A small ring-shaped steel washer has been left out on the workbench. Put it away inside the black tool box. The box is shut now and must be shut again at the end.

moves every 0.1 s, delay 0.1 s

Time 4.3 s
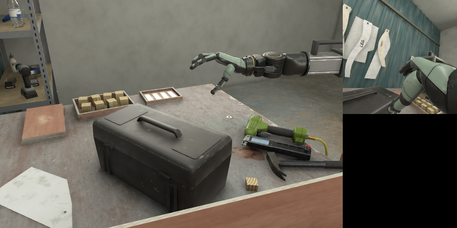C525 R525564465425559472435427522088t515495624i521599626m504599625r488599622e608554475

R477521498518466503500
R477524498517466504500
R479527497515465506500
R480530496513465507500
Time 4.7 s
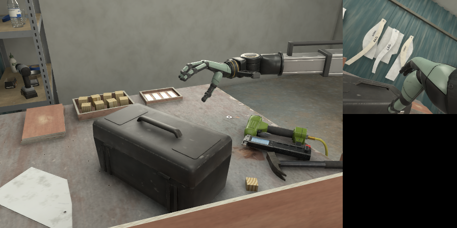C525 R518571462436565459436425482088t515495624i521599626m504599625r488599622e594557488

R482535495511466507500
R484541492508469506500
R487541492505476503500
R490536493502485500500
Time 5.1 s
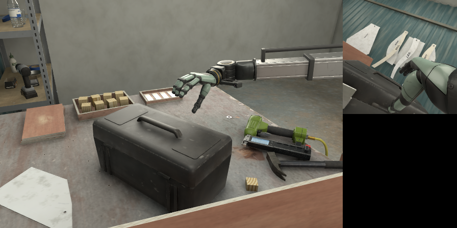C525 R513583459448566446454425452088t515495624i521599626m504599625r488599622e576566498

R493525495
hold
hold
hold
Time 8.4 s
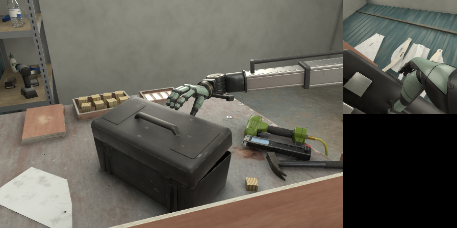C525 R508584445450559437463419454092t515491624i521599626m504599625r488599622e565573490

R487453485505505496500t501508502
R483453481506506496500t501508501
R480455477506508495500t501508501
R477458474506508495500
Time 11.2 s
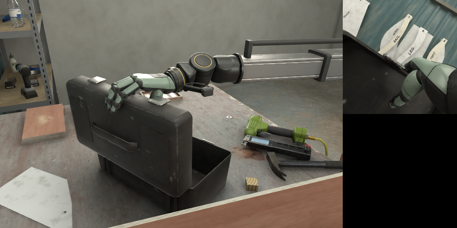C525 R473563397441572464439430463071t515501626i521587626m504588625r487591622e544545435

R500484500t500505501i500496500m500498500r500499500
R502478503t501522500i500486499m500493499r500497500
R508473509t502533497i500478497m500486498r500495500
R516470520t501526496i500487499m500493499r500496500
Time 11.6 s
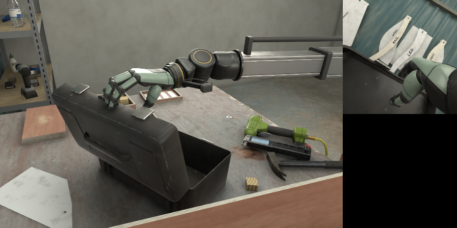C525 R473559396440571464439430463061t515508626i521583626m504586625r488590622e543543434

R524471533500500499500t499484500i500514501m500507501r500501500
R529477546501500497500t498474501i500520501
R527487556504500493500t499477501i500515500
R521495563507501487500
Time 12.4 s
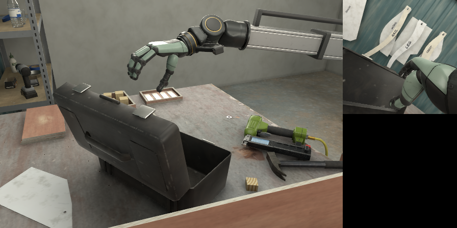C525 R485551424452583471429443458069t515505625i521589625m504588625r488589622e552527457

hold
hold
hold
hold
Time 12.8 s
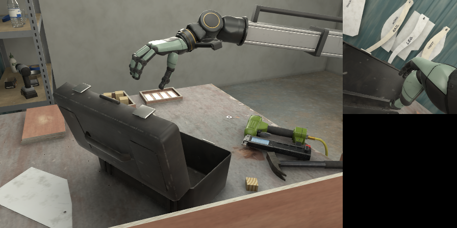C525 R485552430457587475426450456069t515505625i521589625m504588625r488589622e551525461

hold
Rt500498500i499503500m500495499r500499500
Rt500493500i498508500m500478490r500484496
Rt500487500i496513500m501463472r501460479
Rt500486499i495513499m502464460r502455456
Rt500490498i496508498m502479462r502472453
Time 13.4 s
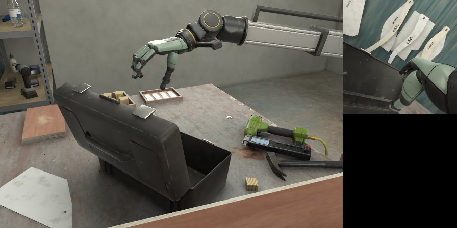C525 R485552430457587475426450456068t515500625i520595625m504572619r488578619e551525461

Ri498503499r501491471
hold
Rm500500497r500500495
hold
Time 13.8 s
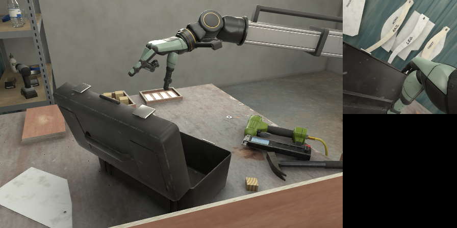C525 R485552430457587475426450456071t515488623i515605624m506543576r490540570e551525461

R504501506t500509502i500497501
R510504514500502499500t500512502i500493502
R519508526500504499500t500514501i500490501
R528513537500506499500t500511497i500490501
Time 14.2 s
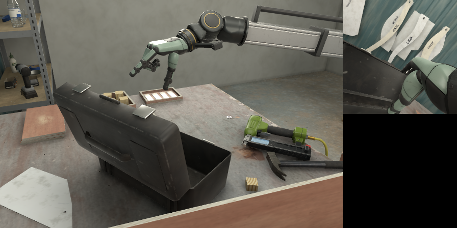C525 R486552431457587475425450456063t515495624i515602625m506544575r490540566e552525462

R535516545500507500500t500510491i500490497
R539519551500508499500t500510486i500490492
R541520554500508499500t501509486i500490487
R542521554500508499500t501509490i501491485
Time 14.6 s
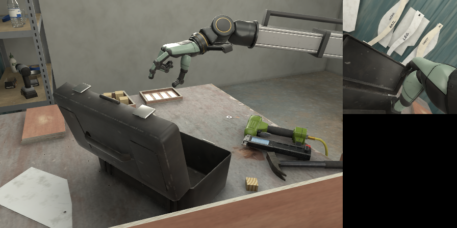C525 R496557445456587478422451462040t515510616i515587622m506544574r490540566e563530471

R542521555501508499500t501505495i501492490
R542520554501508499500i500497495
R542521555501509499500t500504499i500497499
R542521555501509499500t499500500i500499500
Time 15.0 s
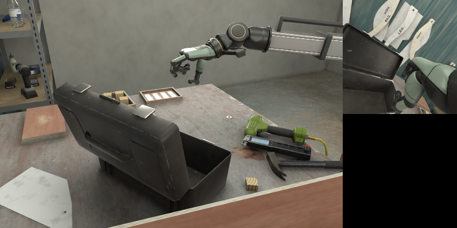C525 R509564462455587482418451469027t517518607i516576608m506544574r490540566e578536482

R542522554500509498500t500505499i501494499m500500498r500500498
R541523554500508497500t500499500i500499500m500500499r500500499
R541525553501508497500t500501500i500498500
R540527552501508496500t501508498i501492497m500500499r500500499
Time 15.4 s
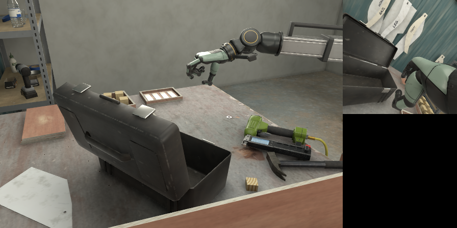C525 R522572480455588487415453477022t516522606i517572607m506544573r490540565e593542494

R540527552501508496500t500499500i500499500m500500501r500500501
R539528552501508495500t501499501
R539530552501508494500
R538531551501508493500
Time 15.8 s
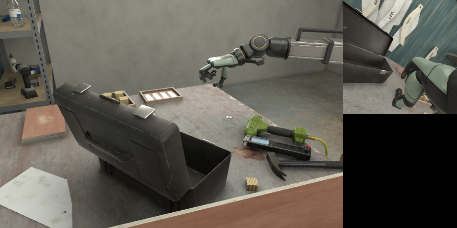C525 R533580495457590491412456483018t516524606i517569606m506544573r490540565e605548504

R538532551501508493500
R537534550501508492500
R537534550501508492500
R537535549501508492500
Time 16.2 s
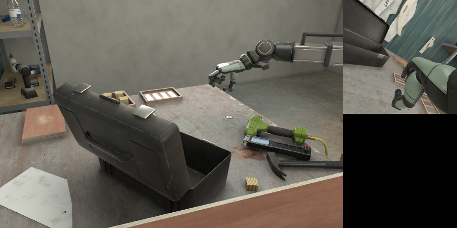C525 R547592513463593496407463492021t517522607i517572607m506544574r490540566e615554514

R536535548501508492500
R534536546501507491500
R530538542501506489500
R526540536500506487500
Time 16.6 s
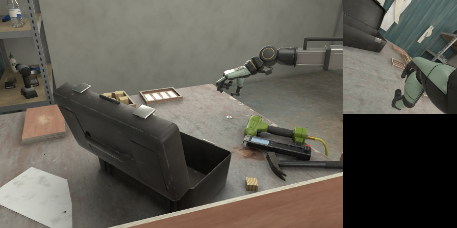C525 R559604529472596499404472500021t517522607i517572607m506544574r490540566e623561523

R521539530500505487500
R517534524500504488500
R512525517500502491500
hold
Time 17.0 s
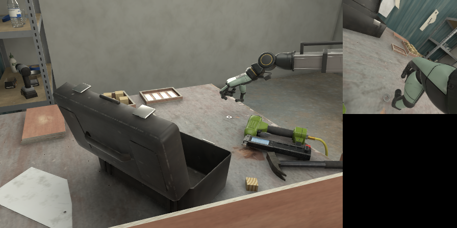C525 R566617540485599500401485505021t517522607i517572607m506544574r490540566e624567531

hold
hold
R501500501
hold
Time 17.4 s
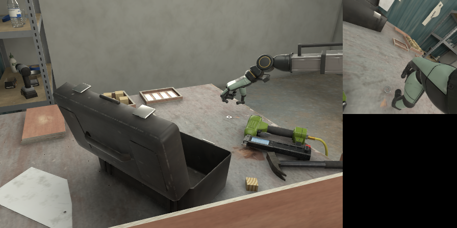C525 R568620542489599501401489506021t517522607i517572607m506544574r490540566e623569532

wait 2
R499508499500500497500
R497517497500500495500
R495526496500500493500
R494530495499500492500
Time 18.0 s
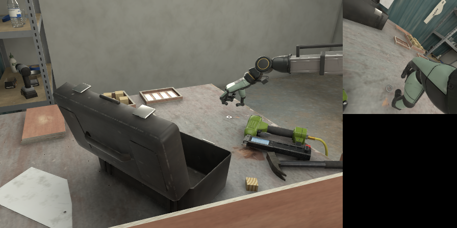C525 R568624541493600501400493506021t517522607i517572607m506544574r490540566e622570532

R495527496499500493500
R497523497
R499518499
R500514500
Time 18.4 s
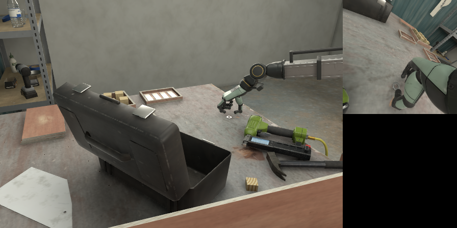C525 R566633540500600500400500506021t517522607i517572607m506544574r490540566e617576531

R501511501
R501508501
hold
R500502501
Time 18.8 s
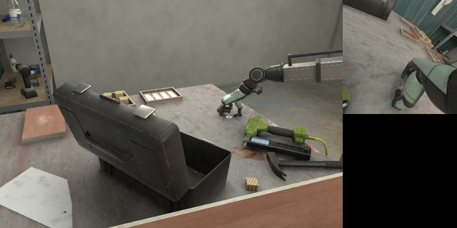C525 R567636540500600500400500506021t517522607i517572607m506544574r490540566e616580531

R500500500
hold
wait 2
Rt500504500i500497501
Rt500505500i500495501
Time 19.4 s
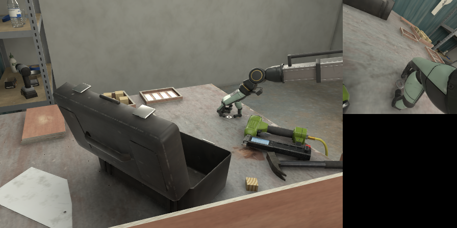C525 R566637540500600500400500506021t517522607i517572607m506544574r490540566e616580531

hold
Ri501495500
Rt500502500i501494500
Ri501494500
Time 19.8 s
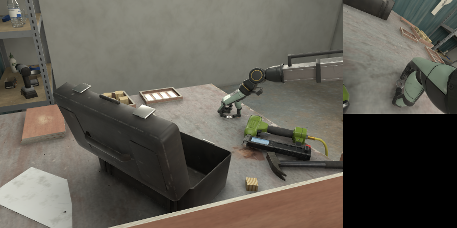C525 R566637540500600500400500506014t517527607i517567608m506544574r490540566e616580531

Rt500503500i500494500
Rt500503500i500494500
Rt500500499i500498499
Rt501503498i501496497m500500498r500500498
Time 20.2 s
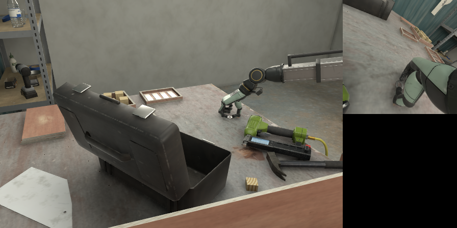C525 R566637540500600500400500506010t517528608i518561609m506544574r490540566e616580531

R501498501t501504497m500500497r500500497
R501493501t500505498i501494498m500500497
R501489501i501494497m500500497r500500497
R500487501i501493497m500500497r500500497
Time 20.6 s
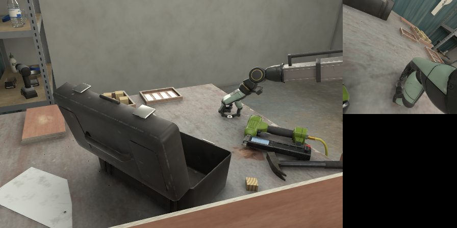C525 R566636540500600500400500506009t518529607i518562609m506544571r490540563e616580531

R500486501m500500497
R501484500m500500497r500501497
R501481500
R501477501m500500497r500501498
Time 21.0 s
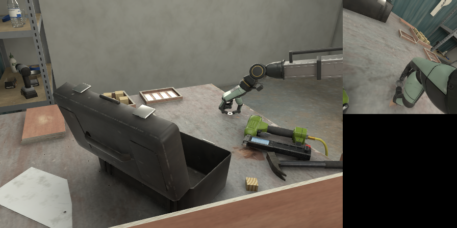C525 R566631540500600500400500506009t518529607i518562609m506544567r490541560e616576531

R500479501
R501485501m500501498r500501498
hold
hold
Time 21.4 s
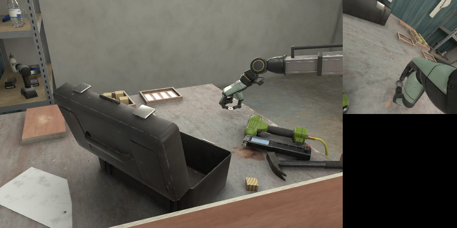C525 R566625540500600500400500506009t518529607i518562609m506544564r490542557e617571531

hold
hold
R497490494500499502500
R494480485500498505500
R489466474500496510500
